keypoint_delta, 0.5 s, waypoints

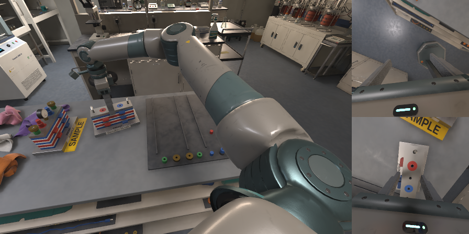R -310 467 577, 0 100 0, -43 0 90, 68. L -501 198 -102, 1 100 0, 73 -1 69, 128. Base. Head -43 42. Camera 578, 0 68 74, 100 0 0

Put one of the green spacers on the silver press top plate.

R500420500502499496498499504 L500500501500500499500499499 B500500500 E501500
